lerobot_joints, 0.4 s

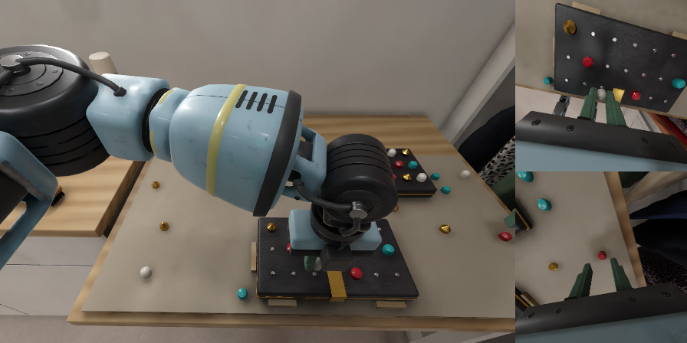R joints 92 82 -69 96 -92 90 -157, 437 -533 71, 0 1 -100, -17 -98 -1, 34. L joints 124 -4 -99 100 -82 79 -78, 348 -100 90, 0 0 -100, -1 -100 0, 18. Torso joints 428. Base. Head 0 46. Camera 183 -1 478, 70 0 -72, 0 -100 0
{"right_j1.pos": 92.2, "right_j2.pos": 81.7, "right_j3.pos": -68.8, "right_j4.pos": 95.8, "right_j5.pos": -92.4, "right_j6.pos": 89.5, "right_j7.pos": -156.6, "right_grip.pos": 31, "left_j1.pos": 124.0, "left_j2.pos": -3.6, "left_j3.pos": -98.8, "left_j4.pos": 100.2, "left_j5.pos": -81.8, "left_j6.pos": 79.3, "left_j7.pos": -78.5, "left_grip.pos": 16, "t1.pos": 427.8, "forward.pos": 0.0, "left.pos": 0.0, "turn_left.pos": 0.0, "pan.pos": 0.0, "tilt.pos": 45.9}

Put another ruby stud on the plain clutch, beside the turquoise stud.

{"right_j1.pos": 91.8, "right_j2.pos": 81.6, "right_j3.pos": -69.0, "right_j4.pos": 95.5, "right_j5.pos": -92.6, "right_j6.pos": 89.0, "right_j7.pos": -156.3, "right_grip.pos": 31, "left_j1.pos": 123.8, "left_j2.pos": -4.0, "left_j3.pos": -98.8, "left_j4.pos": 100.0, "left_j5.pos": -81.9, "left_j6.pos": 79.3, "left_j7.pos": -78.4, "left_grip.pos": 0, "t1.pos": 427.8, "forward.pos": 0.0, "left.pos": 0.0, "turn_left.pos": 0.0, "pan.pos": 0.0, "tilt.pos": 45.9}
